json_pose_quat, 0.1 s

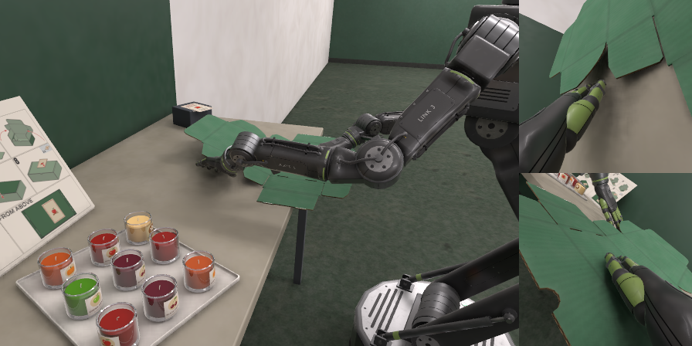R 427 70 737, 18 26 -95, 64 71 31, 30, tips 55 104 74, 27 143 97, 4 155 100, -18 145 97, -40 121 87. L 596 421 771, 36 22 -90, -70 71 -11, 30, tips 55 -104 74, 27 -144 97, 5 -154 102, -17 -145 97, -39 -121 87. Base. Camera 3 1137 1257, 48 -77 -42, -84 -54 2
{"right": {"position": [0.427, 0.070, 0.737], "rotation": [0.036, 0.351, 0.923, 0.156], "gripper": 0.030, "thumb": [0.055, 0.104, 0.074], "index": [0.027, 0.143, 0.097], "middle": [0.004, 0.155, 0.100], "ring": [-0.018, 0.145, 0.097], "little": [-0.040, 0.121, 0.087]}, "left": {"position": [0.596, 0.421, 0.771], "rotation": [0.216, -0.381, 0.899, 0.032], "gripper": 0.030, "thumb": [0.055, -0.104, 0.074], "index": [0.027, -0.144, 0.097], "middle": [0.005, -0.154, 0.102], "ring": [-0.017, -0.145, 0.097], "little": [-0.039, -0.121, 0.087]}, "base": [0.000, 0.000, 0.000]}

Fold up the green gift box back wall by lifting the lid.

{"right": {"position": [0.421, 0.065, 0.719], "rotation": [0.016, 0.355, 0.927, 0.119], "gripper": 0.015, "index": [0.027, 0.136, 0.104], "middle": [0.005, 0.141, 0.114], "ring": [-0.017, 0.134, 0.107], "little": [-0.040, 0.121, 0.086]}, "left": {"position": [0.624, 0.390, 0.774], "rotation": [0.209, -0.379, 0.900, -0.038], "gripper": 0.031, "ring": [-0.017, -0.145, 0.098], "little": [-0.039, -0.122, 0.085]}}
